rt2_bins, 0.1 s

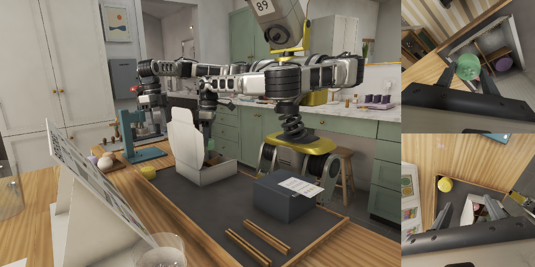R 521 -202 181, -5 8 -100, -87 -49 0, 68. L 380 -100 115, 7 -7 -100, 72 70 0, 53. Base. Camera 862 592 363, -53 -81 -25, -82 56 -6

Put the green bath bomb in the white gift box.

0 141 134 116 126 126 157 97 128 128 128 128 128 128 146 128 128 128
